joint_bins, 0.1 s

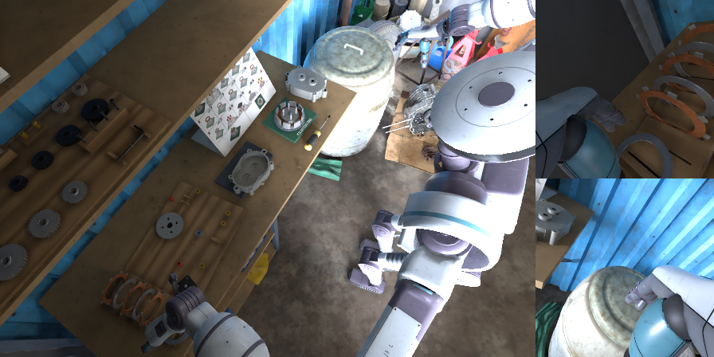R joints 62 140 -78 133 65 -11 49, 299 -654 151, -1 0 -100, 94 -35 0, 119, tips 21 -14 152, 30 130 154, 6 130 155. L joints 100 84 -85 96 50 -72 84, 662 719 76, 1 0 -100, -47 -89 0, 118, tips 21 11 153, 34 -127 154, 9 -128 154. Torso joints 448. Base. Camera 327 560 1185, 23 -37 -90, -89 -45 -5

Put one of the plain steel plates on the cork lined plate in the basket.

128 128 128 128 128 128 128 255 128 128 128 128 128 128 128 128 128 128 126 129 127 128 121 136 255 128 128 128 128 128 128 128 128 128 128 128 128 128
